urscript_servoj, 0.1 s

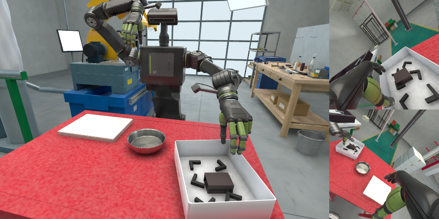R joints 142 29 -86 108 -74 96 -100, 357 -57 390, 0 0 -100, 100 0 0, 96, tips 15 -12 123, 21 106 124, 4 106 125, -13 107 122, -28 104 102. L joints 72 38 -56 61 37 -58 38, 725 369 111, 25 7 -97, -93 -27 -26, 76, tips 15 -1 125, 24 -92 125, 6 -92 125, -9 -40 66, -22 -39 59. Torso joints 458. Camera 1216 278 399, -91 -20 -36, -22 97 1
servoj([2.4746, 0.5080, -1.5052, 1.8840, -1.2968, 1.6815, -1.7432]) # right
rq_move(0) # right
set_thumb([0.015, -0.012, 0.123]) # right
set_index([0.021, 0.106, 0.124]) # right
set_middle([0.004, 0.106, 0.125]) # right
set_ring([-0.013, 0.107, 0.122]) # right
set_little([-0.028, 0.104, 0.102]) # right
servoj([1.2629, 0.6688, -0.9835, 1.0616, 0.6496, -1.0133, 0.6615]) # left
rq_move(54) # left
set_thumb([0.015, -0.001, 0.125]) # left
set_index([0.024, -0.092, 0.125]) # left
set_middle([0.006, -0.092, 0.125]) # left
set_ring([-0.009, -0.040, 0.066]) # left
set_little([-0.022, -0.039, 0.059]) # left
set_torso([0.458])

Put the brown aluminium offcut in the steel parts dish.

servoj([2.4769, 0.5076, -1.5037, 1.8829, -1.2947, 1.6833, -1.7433]) # right
servoj([1.2231, 0.6955, -1.0156, 1.1066, 0.6365, -0.9837, 0.7208]) # left
rq_move(53) # left
set_middle([0.006, -0.091, 0.125]) # left
set_ring([-0.009, -0.040, 0.067]) # left
set_little([-0.021, -0.039, 0.059]) # left
